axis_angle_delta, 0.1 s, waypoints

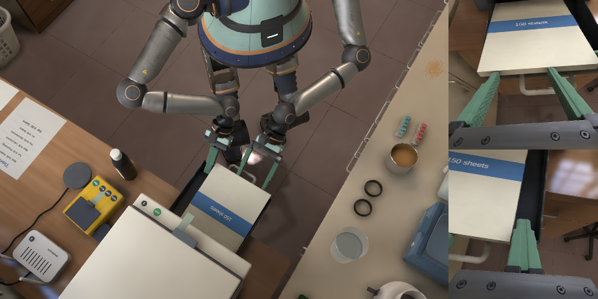R 405 -323 40, 44 -51 -74, -76 -66 0, 0. L 493 -203 60, 47 -62 -62, -79 -61 1, 80. Camera 907 -386 1281, -40 10 -91, 34 94 -5

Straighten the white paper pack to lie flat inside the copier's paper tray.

right position: 0.0 0.0 0.0; rotation: 0.43 0.53 -0.73 0.4; gripper: 0.0
left position: 1.9 -2.6 -0.2; rotation: 0.03 -0.37 -0.93 0.4
